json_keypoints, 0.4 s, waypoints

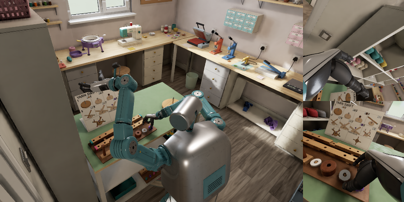R 524 43 61, -5 45 -89, 99 11 0, 43, tips 15 7 124, 16 85 125, 6 44 75. L 476 414 630, 100 5 -7, 7 -94 34, 96, tips 15 12 123, 21 -106 124, 4 -106 125. Base. Camera -365 627 1120, 65 -46 -60, -55 -83 3
{"right": {"points": [529.6, -10.1, 168.7, 492.7, 39.9, 61.3, 555.1, 46.8, 61.4], "thumb": [15.3, 6.6, 124.3], "index": [15.7, 85.2, 125.2], "middle": [6.2, 43.8, 74.6]}, "left": {"points": [356.3, 408.3, 638.6, 479.8, 359.5, 649.9, 472.0, 468.4, 610.9], "thumb": [15.1, 12.0, 123.1], "index": [21.2, -105.6, 124.3], "middle": [4.1, -106.2, 125.3]}, "base": [0.0, 0.0, 0.000]}

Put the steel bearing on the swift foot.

{"right": {"points": [529.3, -4.7, 156.0, 499.4, 46.0, 48.6, 547.8, 51.4, 48.7], "thumb": [15.3, 14.5, 124.4], "index": [15.7, 77.5, 125.2], "middle": [6.2, 43.8, 73.1]}, "left": {"points": [356.4, 408.3, 638.7, 479.9, 359.5, 649.8, 472.0, 468.5, 610.8]}}
